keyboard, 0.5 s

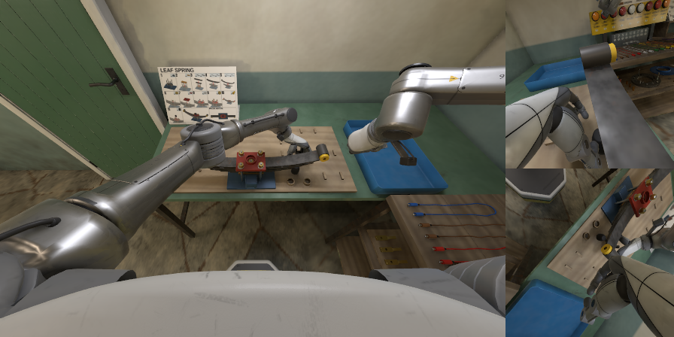R 392 420 371, 77 54 33, -64 69 34, 0, tips 18 40 123, 19 62 123, 7 47 80, -11 44 72. L 209 625 467, 7 91 -40, -99 2 -14, 29, tips 15 -19 122, 17 -82 123, 7 -47 80, -11 -43 71. Base. Head 0 55. Camera 692, 0 82 57, 100 0 0

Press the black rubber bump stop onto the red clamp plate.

R> a2 r1 s1 L> a2 r1 s1
